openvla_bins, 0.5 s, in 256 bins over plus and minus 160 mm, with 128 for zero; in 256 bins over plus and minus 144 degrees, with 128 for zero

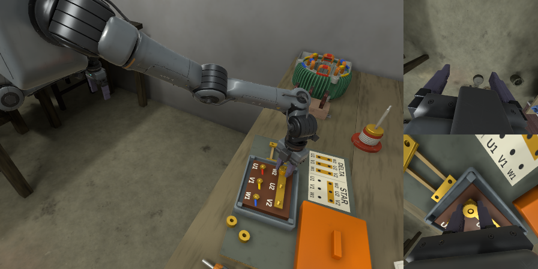R 302 129 889, -4 75 66, 59 55 -59, 32. L -496 -205 1185, -4 75 66, 78 44 -44, 94. Base. Camera 1665, 4 -75 -66

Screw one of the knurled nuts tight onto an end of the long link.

127 129 129 128 137 136 120 128 128 128 128 128 128 255 128 128 128
